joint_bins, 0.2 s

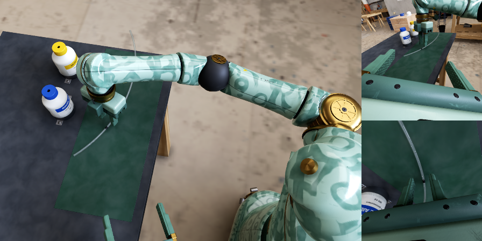R joints 110 8 -64 45 122 -126 2, 707 -95 886, 3 15 -99, -98 20 0, 32. L joints 55 56 -16 144 -131 59 -16, 511 132 1002, 64 -74 -19, -75 -55 -37, 110. Torso joints 131. Camera 396 171 1689, 13 -38 -92, -94 -34 1

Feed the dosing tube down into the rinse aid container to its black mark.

128 127 128 127 128 128 128 74 128 128 128 128 128 128 128 255 128
